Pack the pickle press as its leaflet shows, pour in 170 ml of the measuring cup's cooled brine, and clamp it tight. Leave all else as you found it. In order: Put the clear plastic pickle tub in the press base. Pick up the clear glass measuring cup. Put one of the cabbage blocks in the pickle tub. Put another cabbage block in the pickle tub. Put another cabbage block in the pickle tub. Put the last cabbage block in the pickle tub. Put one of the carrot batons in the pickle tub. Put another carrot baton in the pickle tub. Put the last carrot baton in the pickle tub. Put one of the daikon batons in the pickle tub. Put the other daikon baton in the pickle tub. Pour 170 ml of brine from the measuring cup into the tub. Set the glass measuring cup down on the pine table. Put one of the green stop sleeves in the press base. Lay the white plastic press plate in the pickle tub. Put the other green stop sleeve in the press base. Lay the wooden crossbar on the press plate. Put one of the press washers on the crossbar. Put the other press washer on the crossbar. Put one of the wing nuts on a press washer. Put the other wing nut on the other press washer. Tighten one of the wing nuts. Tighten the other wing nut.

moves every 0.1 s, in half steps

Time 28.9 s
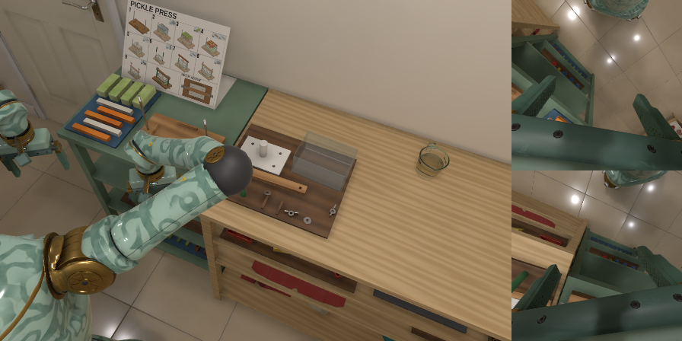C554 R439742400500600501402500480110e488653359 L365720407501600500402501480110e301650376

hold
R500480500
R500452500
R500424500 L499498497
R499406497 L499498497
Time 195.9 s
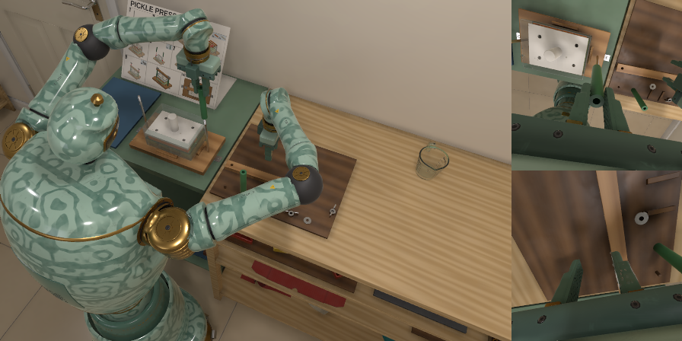C554 R517757454500600500462500408042e530698383 L464710471500600500591500459019e394674479

hold
hold
L500502500
L503492499
L505488498
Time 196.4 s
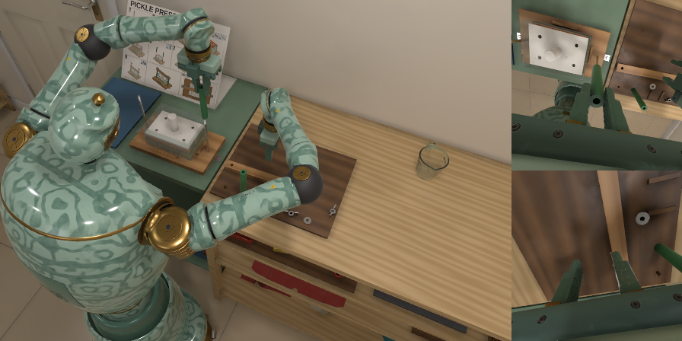C554 R517757454500600500462500408042e530698383 L464710472500600500591500459019e395673478

L505492496
L503504495
L501512498
L500516500
L500514500
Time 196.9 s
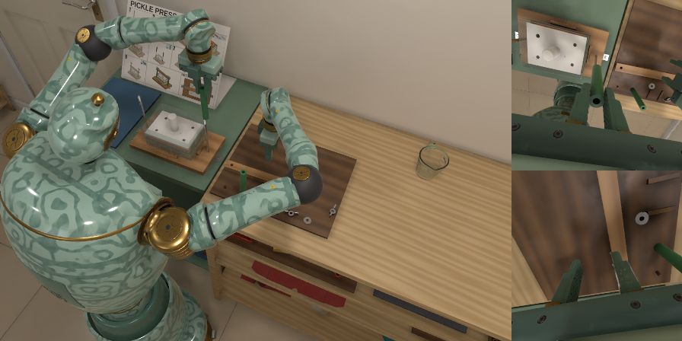C554 R517757454500600500462500408042e530698383 L465710471500600500591500459019e395673478

L500516500e501516510
hold
hold
hold
hold
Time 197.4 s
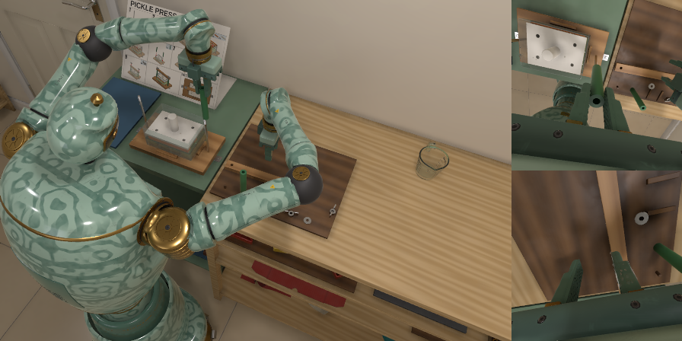C554 R517757454500600500462500408042e530698383 L465710471500600500591500459019e395674478

hold
hold
hold
L500502500
L500492500
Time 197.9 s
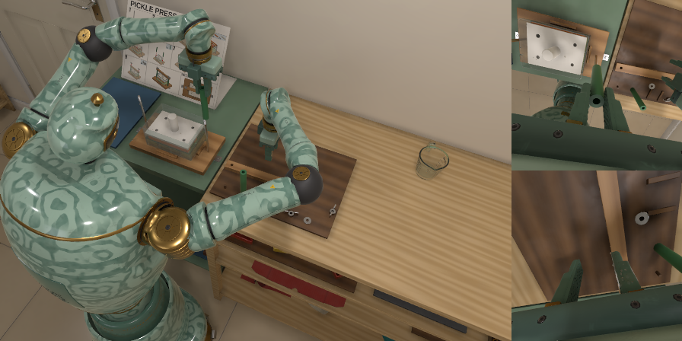C554 R517757454500600500462500408042e530698383 L465710471500600500591500459019e396674478

L496488500
L492492498
L492502498
L498512499
L500516500
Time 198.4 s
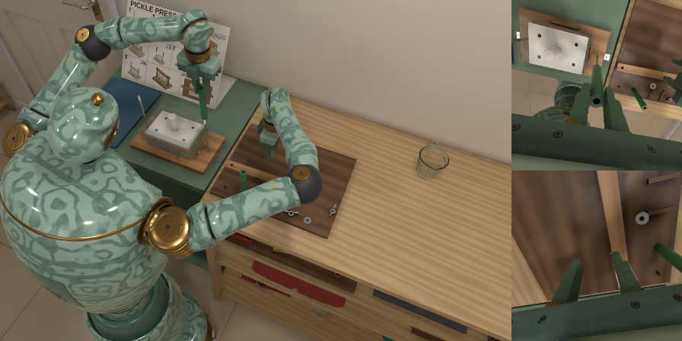C554 R517757454500600500462500408042e530698383 L464710471500600500591500459019e395674478

L500514500
L500516500
L500516500
hold
hold
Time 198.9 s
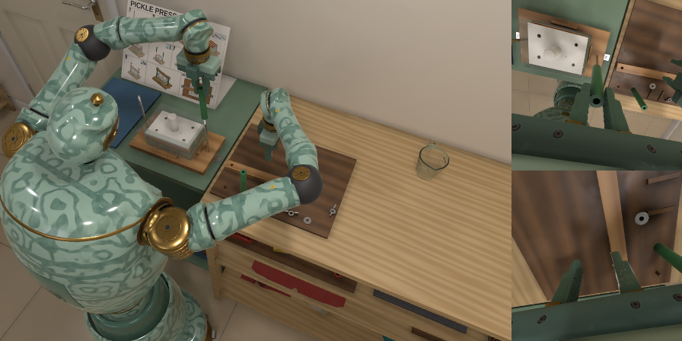C554 R517757454500600500462500408042e530698383 L464710471500600500591500459019e394674479

hold
hold
hold
hold
L500502500
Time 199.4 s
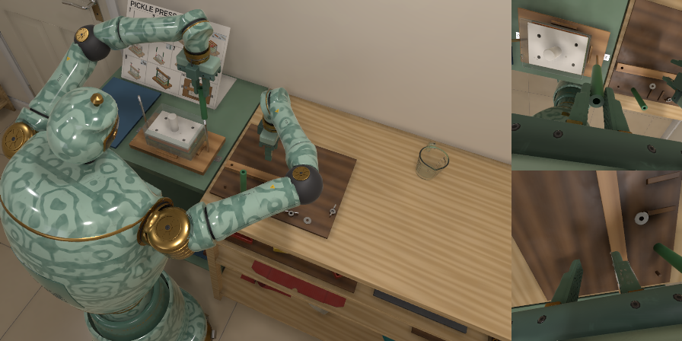C554 R517757454500600500462500408042e530698383 L464710471500600500591500459019e394674479

L502492501
L504488502
L504492502
L502504501
L502512501
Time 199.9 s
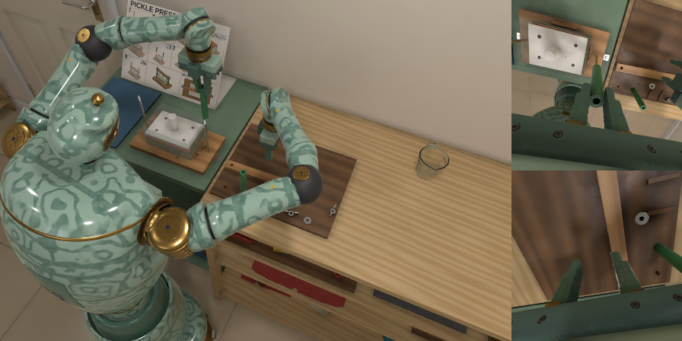C554 R517757454500600500462500408042e530698383 L465710471500600500591500459019e395674478

L500514500
L498514499
L500516500
hold
hold
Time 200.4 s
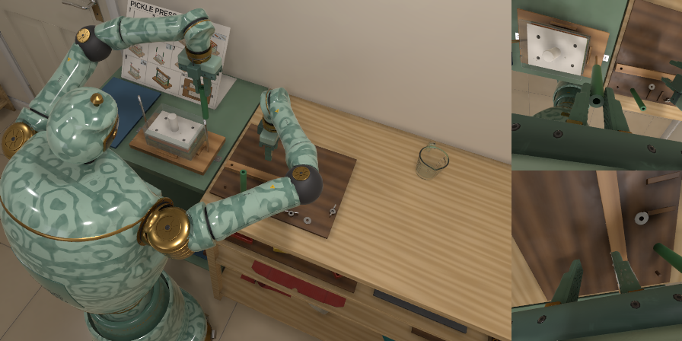C554 R517757454500600500462500408042e530698383 L465710472500600500591500459019e395674478

L500516500
hold
hold
hold
hold
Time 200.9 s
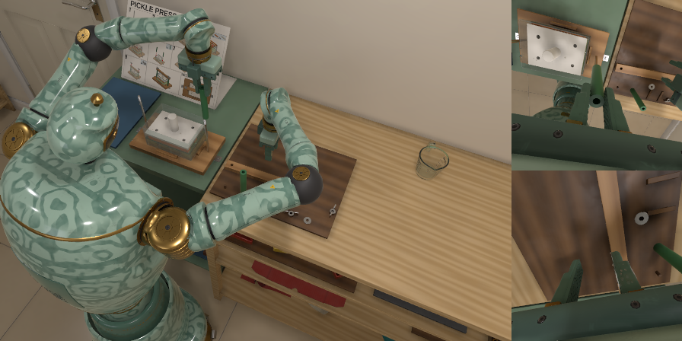C554 R517757454500600500462500408042e530698383 L465710472500600500591500459019e395674478

hold
hold
hold
hold
hold
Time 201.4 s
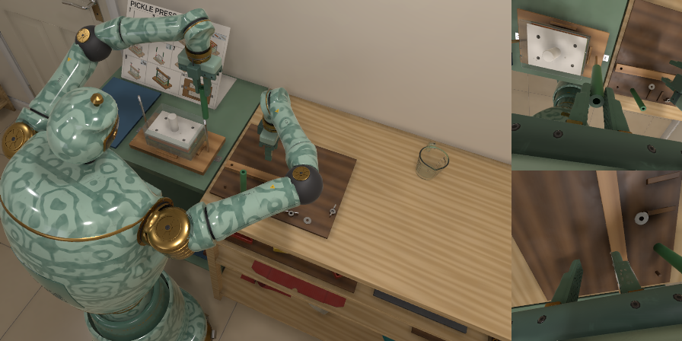C554 R517757454500600500462500408042e530698383 L465710472500600500591500459019e395674478

hold
hold
hold
hold
hold
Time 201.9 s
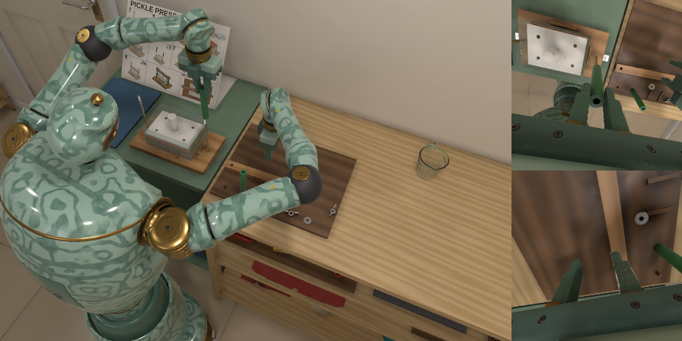C554 R517757454500600500462500408042e530698383 L465710472500600500591500459019e395674478

hold
hold
hold
hold
hold
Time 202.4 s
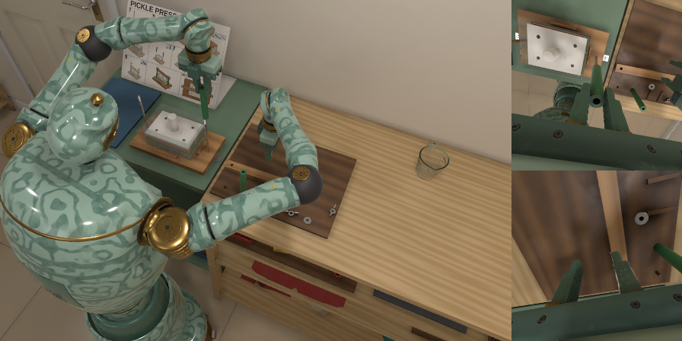C554 R517757454500600500462500408042e530698383 L465710472500600500591500459019e395674478

hold
hold
hold
hold
hold
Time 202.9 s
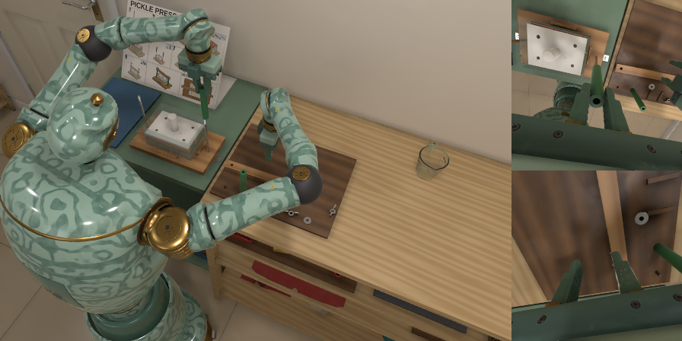C554 R517757454500600500462500408042e530698383 L465710472500600500591500459019e395674478

hold
hold
hold
hold
hold
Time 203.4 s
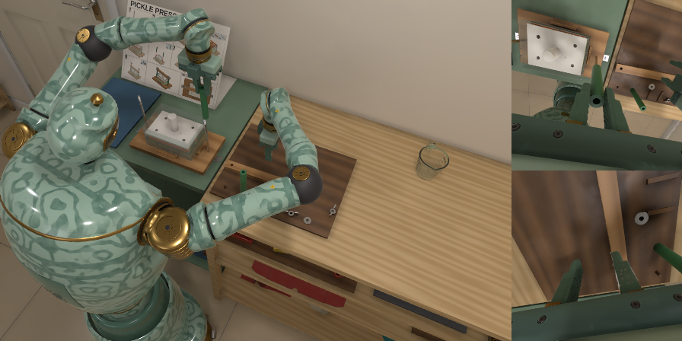C554 R517757454500600500462500408042e530698383 L465710472500600500591500459019e395674478

hold
hold
hold
hold
hold
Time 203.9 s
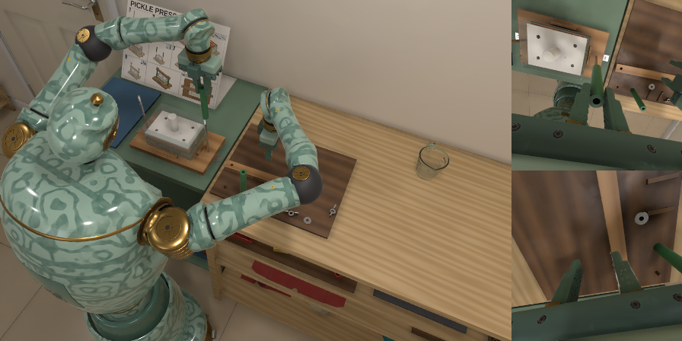C554 R517757454500600500462500408042e530698383 L465710472500600500591500459019e395674478

hold
hold
hold
hold
hold
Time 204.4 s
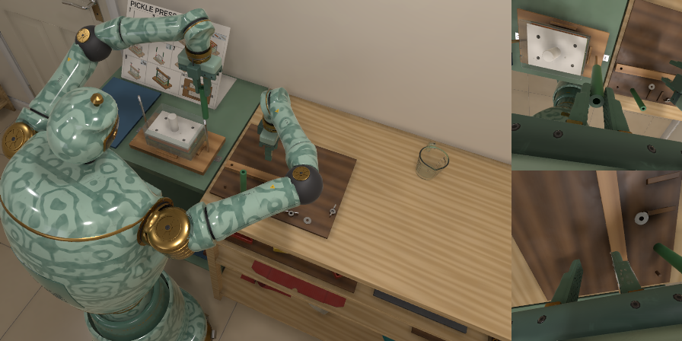C554 R517757454500600500462500408042e530698383 L465710472500600500591500459019e395674478

hold
hold
hold
hold
hold
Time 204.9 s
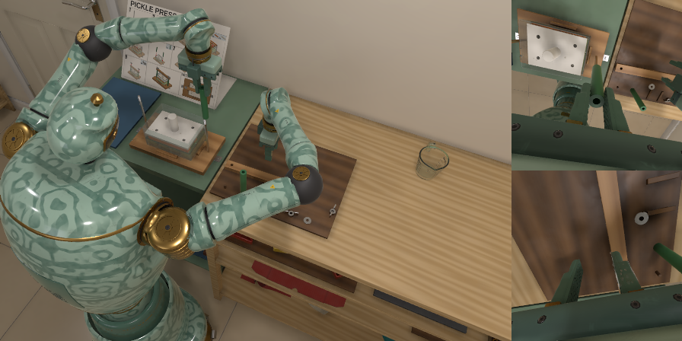C554 R517757454500600500462500408042e530698383 L465710472500600500591500459019e395674478

hold
hold
hold
hold
hold
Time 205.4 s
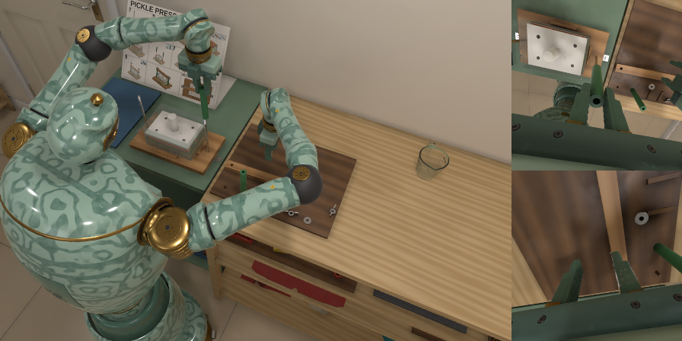C554 R517757454500600500462500408042e530698383 L465710472500600500591500459019e395674478

hold
hold
hold
hold
hold
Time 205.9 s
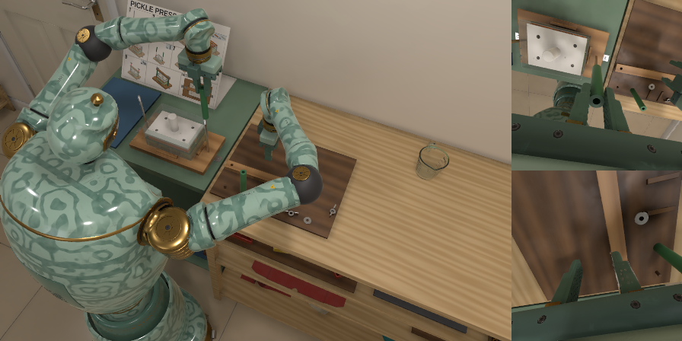C554 R517757454500600500462500408042e530698383 L465710472500600500591500459019e395674478

hold
L500502500
L500492500
L497490494
L493492487
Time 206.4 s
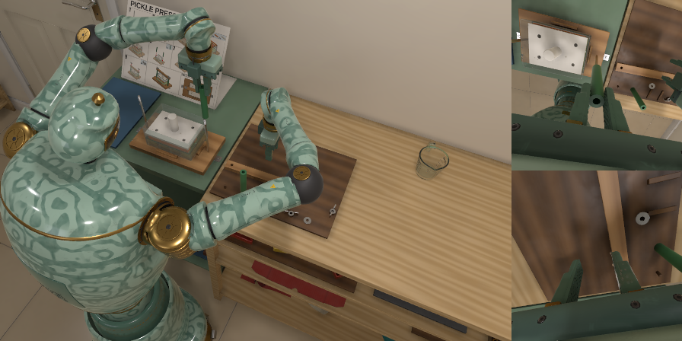C554 R517757454500600500462500408042e530698383 L465710471500600500591500459019e395673478

L494504490
L497512496
L498516499
L498514499
L498510499
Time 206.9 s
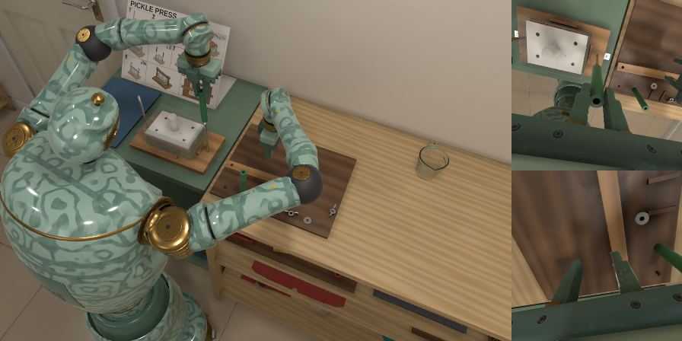C554 R517757454500600500462500408042e530698383 L464713470500600500591500459019e395675479

hold
hold
hold
hold
hold
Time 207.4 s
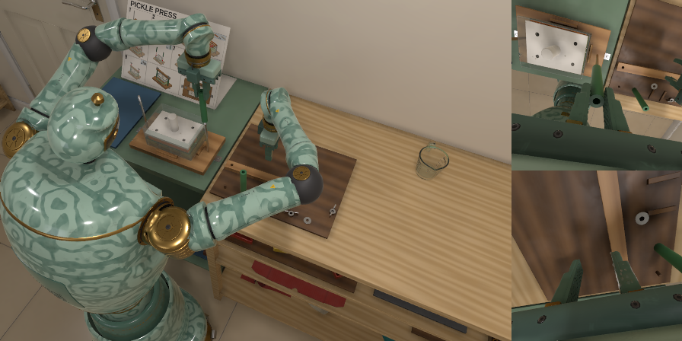C554 R517757454500600500462500408042e530698383 L464713470500600500591500459019e395675479

hold
L499518497
L499534497
L500526500
hold
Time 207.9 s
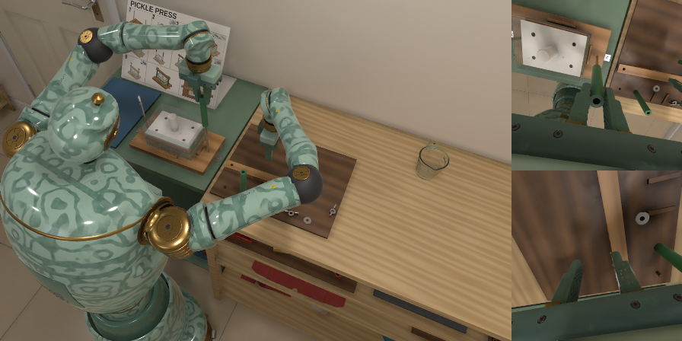C554 R517757454500600500462500408042e530698383 L464718470500600500591500459019e394678481

L498500499
hold
hold
hold
hold
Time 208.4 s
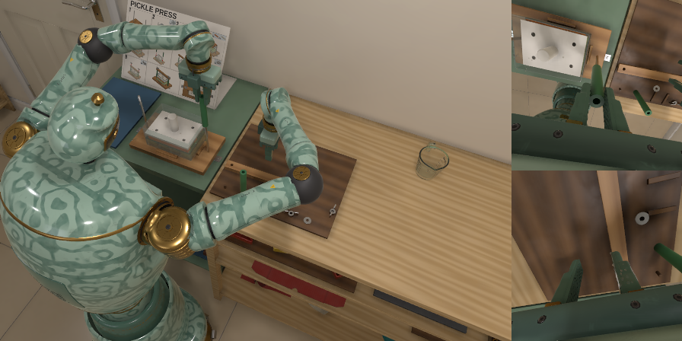C554 R517757454500600500462500408042e530698383 L464718470500600500591500459019e394678481

hold
L498524499
L498550499
L498572499
L498578499
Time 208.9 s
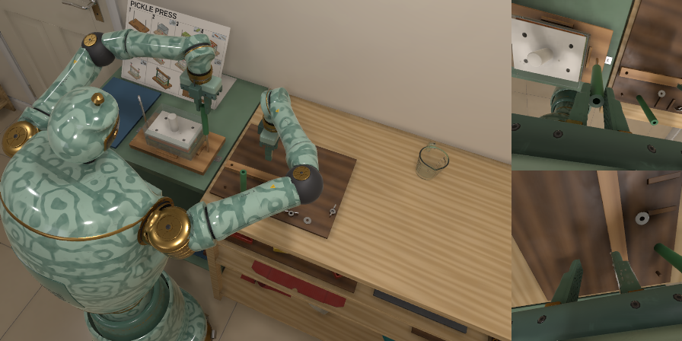C554 R517757454500600500462500408042e530698383 L464727470500600500591500459019e394684484

L498584499
L498582499
L498574499
L498560499e501542512
L498540499e502536508
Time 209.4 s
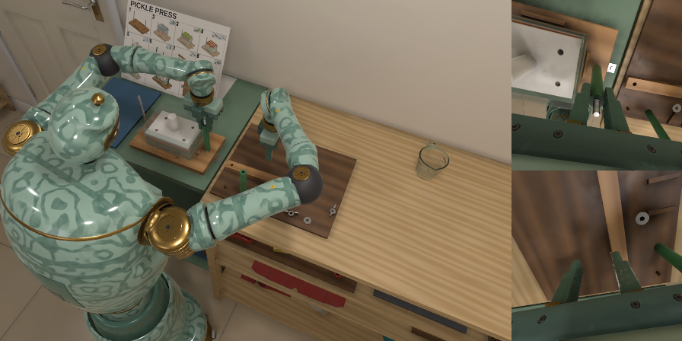C554 R517757454500600500462500408042e530698383 L464749470500600500591500459019e394696489

L498528499e503520504
L498514499e502508501
hold
L498502499500502500500
hold
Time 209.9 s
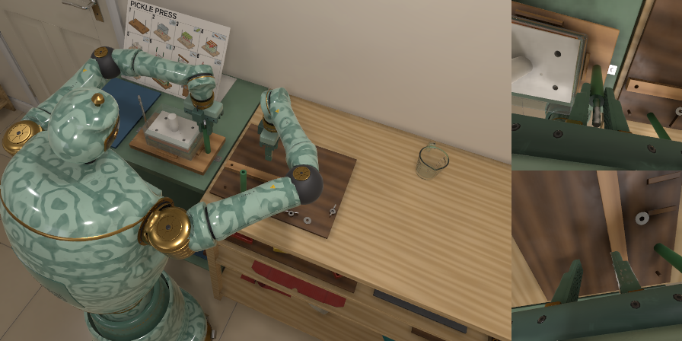C554 R517757454500600500462500408042e530698383 L464751470500600500591500459019e394699490

hold
hold
hold
hold
hold
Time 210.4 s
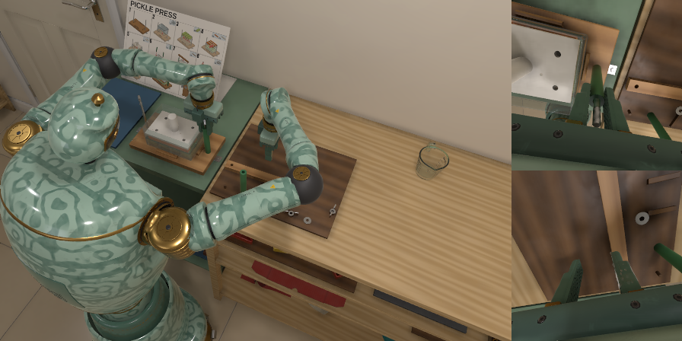C554 R517757454500600500462500408042e530698383 L464751470500600500591500459019e394699490

L499502497502500501515
hold
hold
L500498500
L500488500
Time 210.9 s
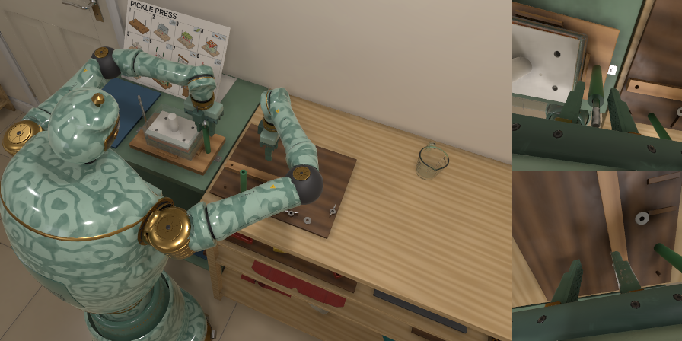C554 R517757454500600500462500408042e530698383 L464751470500600500591500459034e395699489

L500464500
L500440500
L498422499
L502420488
L513438464
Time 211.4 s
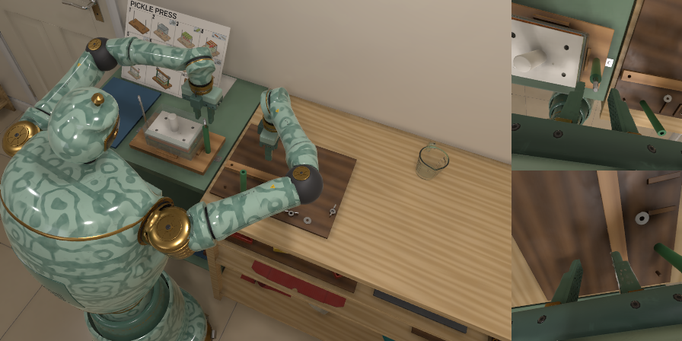C554 R517757454500600500462500408042e530698383 L464736469500600500591500459034e395689487

L522468439
L528504424
L527526426
L520530442
L511522463
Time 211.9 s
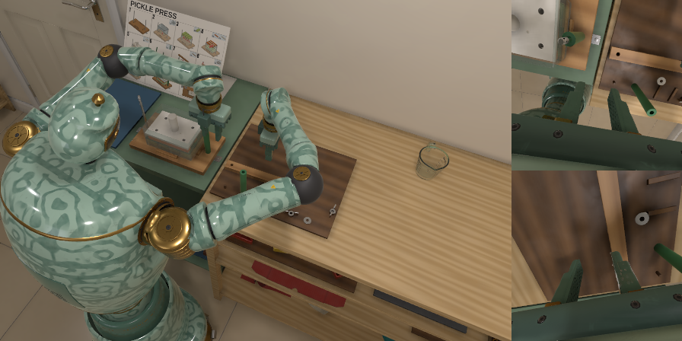C554 R517757454500600500462500408042e530698383 L471737452499600501591501459034e404689479

L503510481
hold
hold
hold
hold
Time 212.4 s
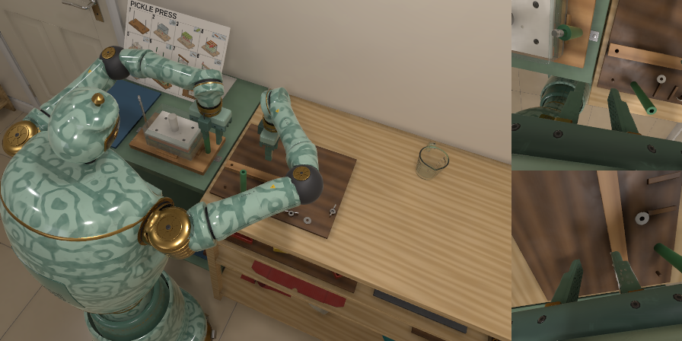C554 R517757454500600500462500408042e530698383 L471738450500600500591500459034e405690479

hold
hold
hold
B500497500
B498489500
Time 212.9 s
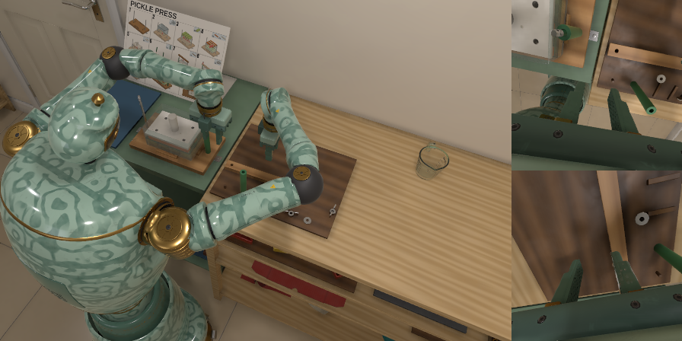C554 R517757454500600500462500408042e530698383 L472738450500600500591500459034e406690479

B496478501
B494468501
B493461501
B493458501
B493457501
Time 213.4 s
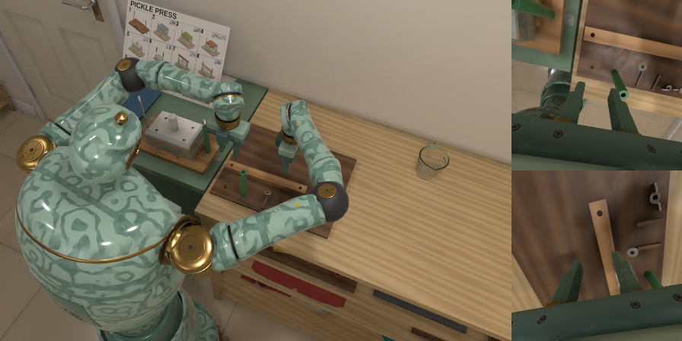C554 R532757441500600500462500407042e543698372 L486738437500600500591500459034e418691467

L500498500 B493460501
B495467500
B497479500
B498490500
hold
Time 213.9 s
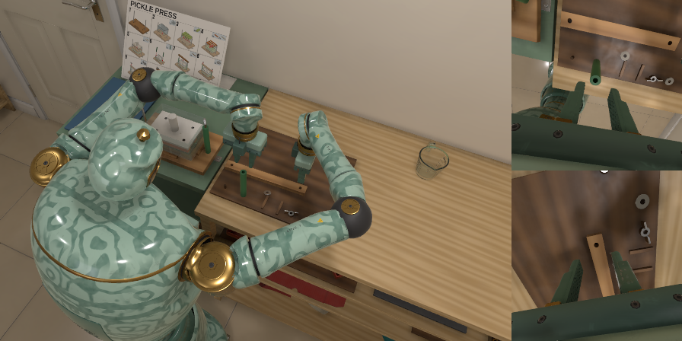C554 R541757433500600500462500407042e554698362 L495738429500600500591501459034e429690457

hold
hold
hold
hold
hold
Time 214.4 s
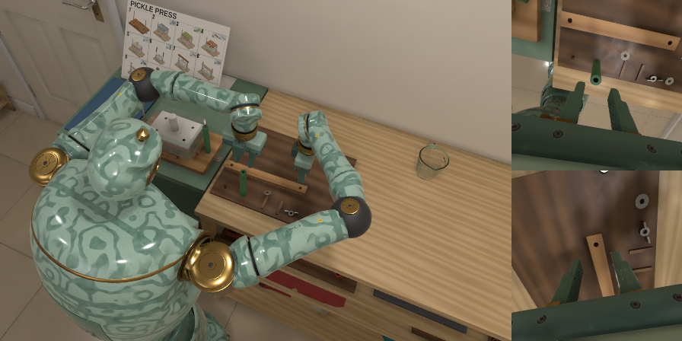C554 R541757433500600500462500407042e554698362 L495738429500600500591500459034e429690457

hold
hold
hold
hold
hold
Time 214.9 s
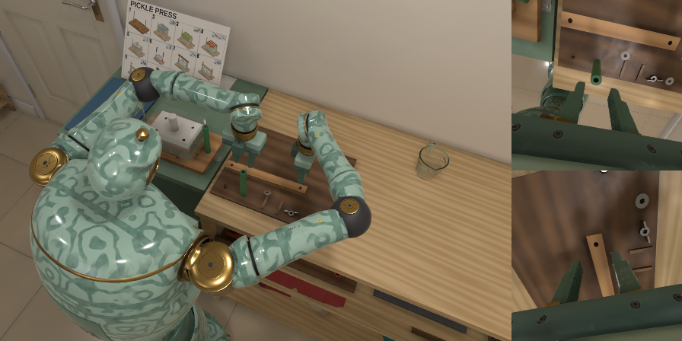C554 R541757433500600500462500407042e554698362 L495738429500600500591500459034e429690457

hold
hold
hold
hold
hold
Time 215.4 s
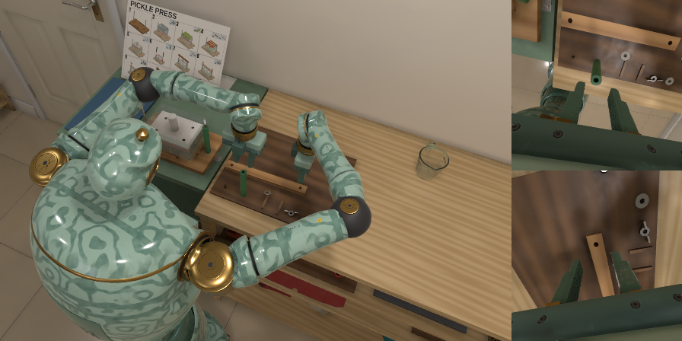C554 R541757433500600500462500407042e554698362 L495738429500600500591500459034e429690457

hold
hold
hold
hold
hold
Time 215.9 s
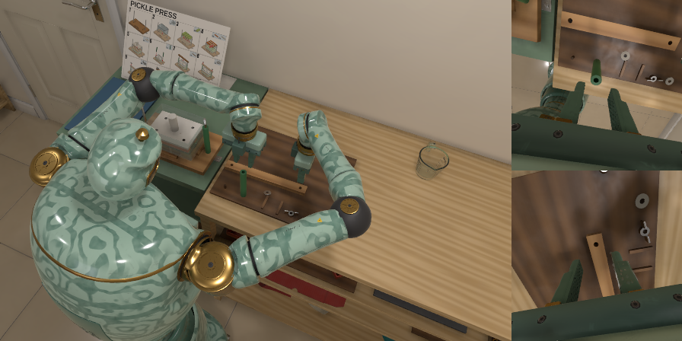C554 R541757433500600500462500407042e554698362 L495738429500600500591500459034e429690457

hold
hold
hold
hold
hold
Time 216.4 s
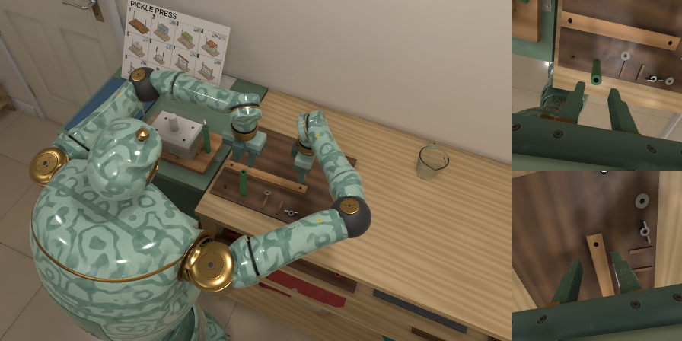C554 R541757433500600500462500407042e554698362 L495738429500600500591500459034e429690457

hold
hold
hold
hold
hold
